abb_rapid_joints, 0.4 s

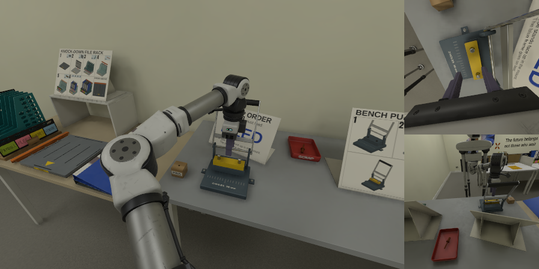R joints -62 107 82 81 74 100 60, 771 192 142, 0 0 -100, 99 16 0, 45. Torso joints 549. Camera 251 41 514, 77 39 -51, 45 -89 0
MoveAbsJ [-62.4,107.1,81.7,80.8,74.1,100.4,59.9], vmax, fine, tool0;
g_MoveTo 45.1;
Set_torso [548.9];

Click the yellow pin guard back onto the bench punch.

MoveAbsJ [-71.5,110.4,75.0,92.5,68.3,103.0,54.7], vmax, fine, tool0;
g_MoveTo 99.2;
